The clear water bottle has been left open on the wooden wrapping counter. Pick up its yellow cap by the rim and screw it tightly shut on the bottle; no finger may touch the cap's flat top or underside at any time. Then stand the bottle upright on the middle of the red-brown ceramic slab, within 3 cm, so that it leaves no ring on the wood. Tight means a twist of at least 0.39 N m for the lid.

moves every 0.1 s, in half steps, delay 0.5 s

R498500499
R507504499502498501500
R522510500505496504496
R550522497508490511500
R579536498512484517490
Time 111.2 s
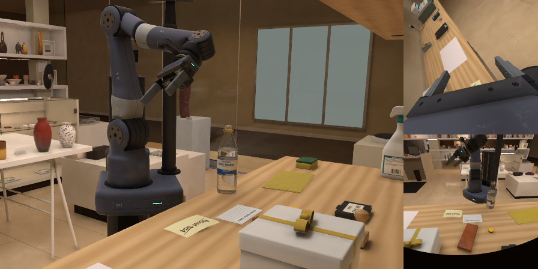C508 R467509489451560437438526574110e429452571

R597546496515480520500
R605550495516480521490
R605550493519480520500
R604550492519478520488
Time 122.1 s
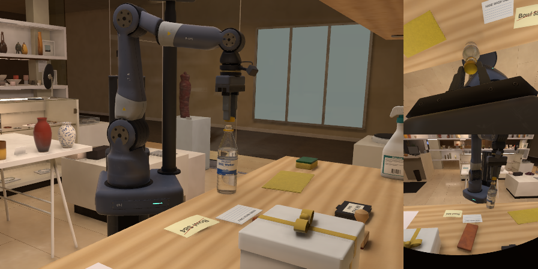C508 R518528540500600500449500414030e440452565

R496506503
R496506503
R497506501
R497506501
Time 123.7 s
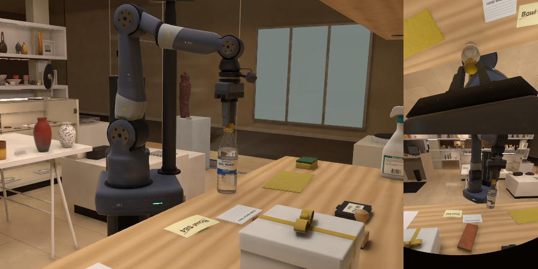C508 R518533540500600500449500414030e440452565

R497512496500588500500
R496514498500610500500
R496514498500614500500
R499514497500614500500
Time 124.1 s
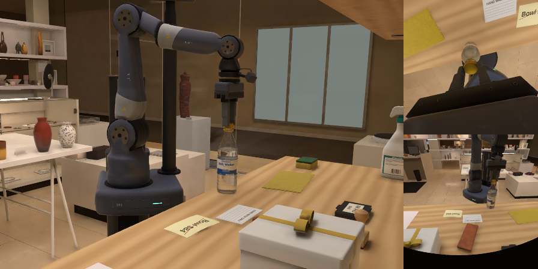C508 R518533540500600500449500414030e440452565

R497514496500616500500
R496514498500614500500
R496514498500614500500
R497514496500614500500
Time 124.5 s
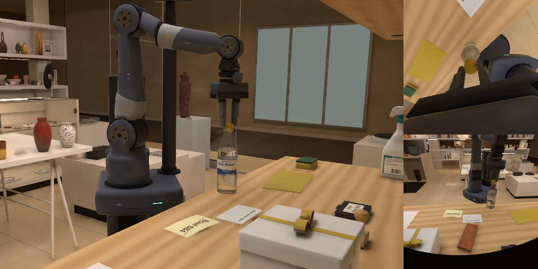C508 R518533540500600500408500461030e440452565

R497514496500614500500
R498514499500616500500
R498514499500614500500
R497514496500614500500
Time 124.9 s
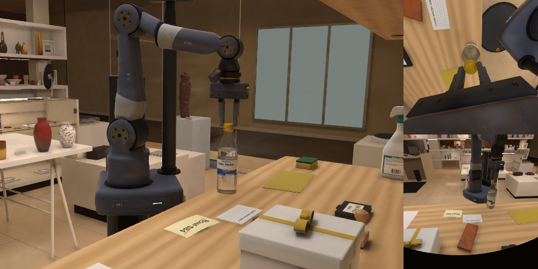C508 R518533540500600500410500543030e440452565

R497516496500614500500
R497518496500614500500
R497520496500614500500
R497520496500616500500
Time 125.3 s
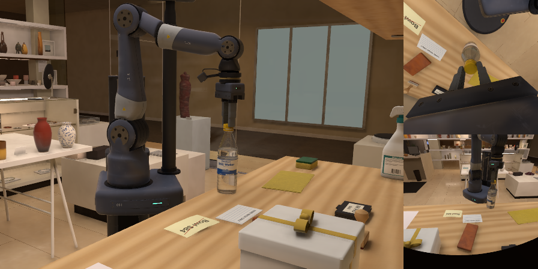C508 R518533540500600500472500596030e440452565

R496522498500614500500
R496524498500612500500
R497526496500606500500
R497526496500568500500
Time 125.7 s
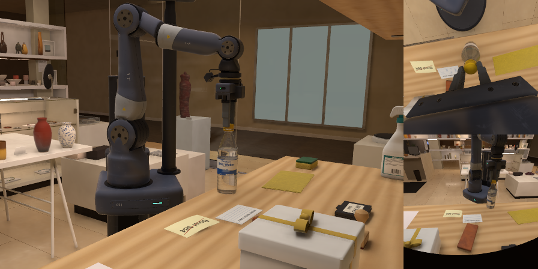C508 R518533540500600501552499585030e441452564

R497524496500526500500
hold
hold
R497530496
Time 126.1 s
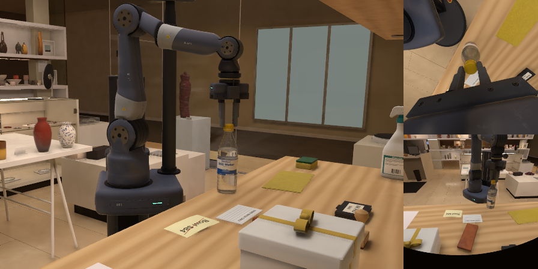C508 R518533540501600500598499519030e440452565

R497532496499508502500
R497534496499540502500
R497534496500570500500
R495534496500556500500
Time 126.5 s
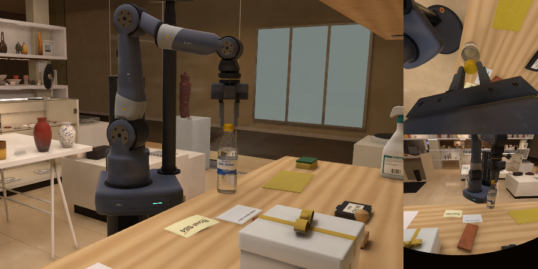C508 R518533540501600500600499499030e440452565

hold
hold
hold
hold
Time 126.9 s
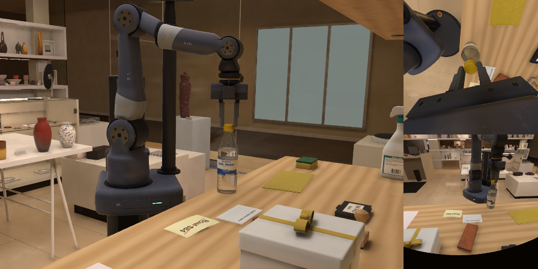C508 R518533541501600500598499480030e441452565

R494534499503510504500
R496534500503550504500
R496534500501586503500
R496534500501568503500
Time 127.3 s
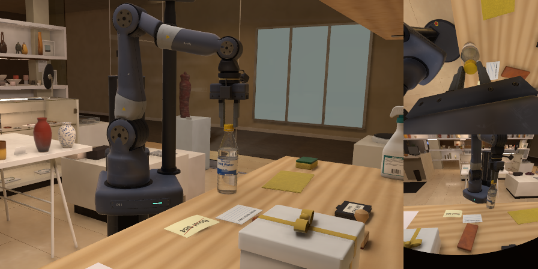C508 R518533540502600499593498464030e440452565

R496534500503530504500
hold
hold
hold
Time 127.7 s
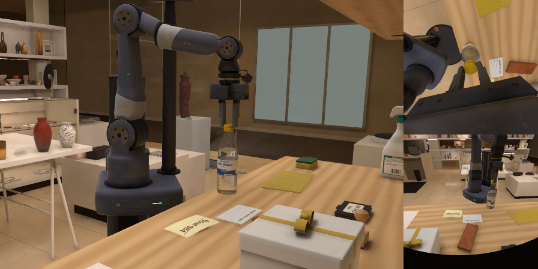C508 R518533540501600499583498444031e440452565

R497536501501510503500
R497536501502550501500
R497536501504588502500
R496536498504568502500
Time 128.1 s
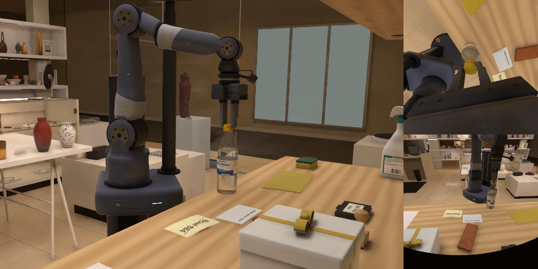C508 R518534540501600499569498428030e440452565

R496534498501530503500
hold
hold
R496536500
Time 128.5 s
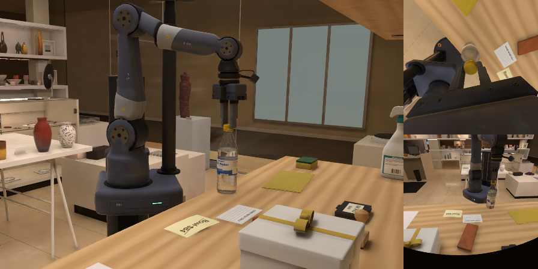C508 R518534540502600499551498414031e440452565

R496536500503510504500
R496538500503550504500
R496538500503588504500
R496536498503568504500
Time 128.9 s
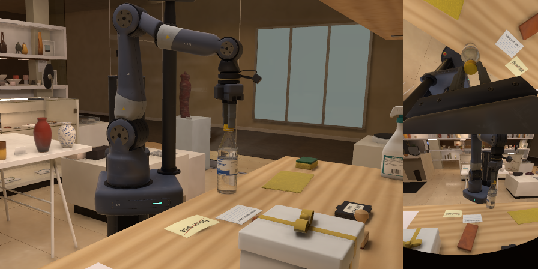C508 R518534540502600499532499405031e440452565

R498536499501528503500
hold
hold
R496518500
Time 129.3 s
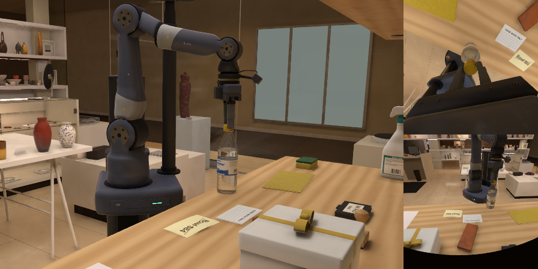C508 R518534540501600499509499400031e440452565

R496504500501500503510
R496500500
R496500500501500503500
hold
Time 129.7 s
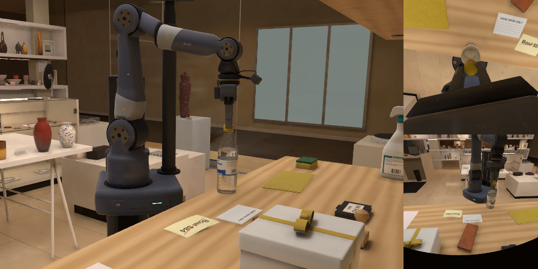C508 R518534540502600499489499401031e440452565

hold
hold
R498500499
hold
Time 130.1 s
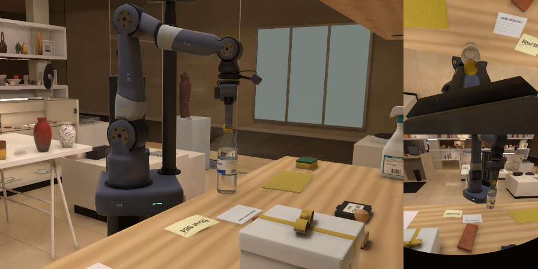C508 R518534540501600500489500401031e440452565

R498500499500500500540
R498498499499496493540
R500496500499490484540
R498496499499484475534
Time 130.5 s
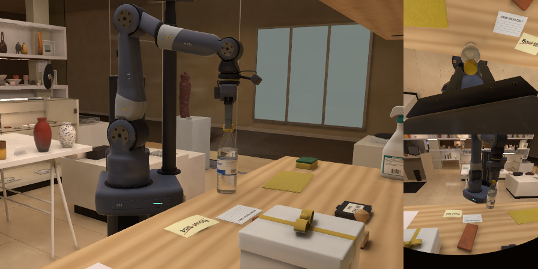C508 R518534540500600500489500401041e440452565

R496498498499480466500
R496506500499478460500
R496518500502476459500
R494530499506474461500
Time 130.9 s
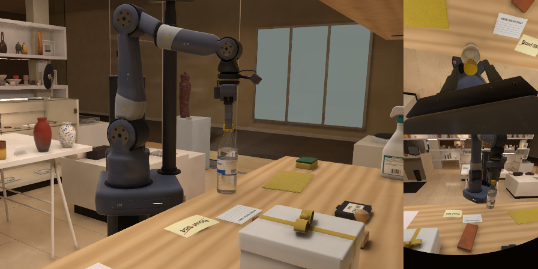C508 R518534540503600499491500400063e440452565

R495536497506476461500
R496536498507476459500
R498534499508476460500
R501536498510476460500
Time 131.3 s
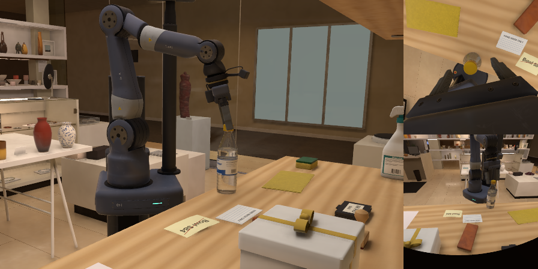C508 R518535540529596502506500400092e428452569

R504538500512474461500
R510540503514474462500
R513542504514476467500
R513544504509482478500
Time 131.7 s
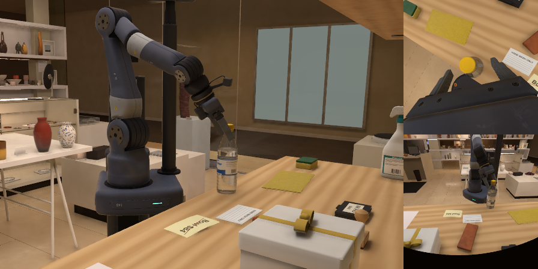C508 R517542540554583514524501403092e424453574

R511546505503490490500
R508536506
R505522504
R501508503500498500500
